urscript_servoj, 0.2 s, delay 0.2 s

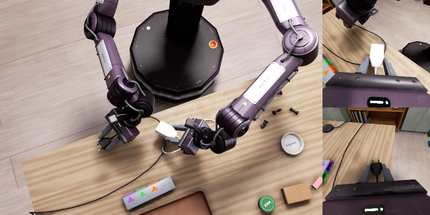R joints 57 7 -41 67 -59 -96 -56, 693 -126 54, 56 -47 -68, -63 -78 1, 34. L joints 104 31 -119 68 -39 53 -140, 612 83 66, -8 -69 -72, -96 26 -14, 41. Torso joints 592. Camera 881 65 1236, -28 -3 -96, -25 97 4
servoj([1.0018, 0.1286, -0.7231, 1.1771, -1.0233, -1.6777, -0.9738]) # right
rq_move(176) # right
servoj([1.8098, 0.5426, -2.0710, 1.1921, -0.6785, 0.9170, -2.4383]) # left
rq_move(160) # left
set_torso([0.592])

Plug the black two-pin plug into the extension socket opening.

servoj([0.9653, 0.2650, -0.7748, 1.3967, -1.1479, -1.4792, -1.0351]) # right
rq_move(255) # right
rq_move(182) # left
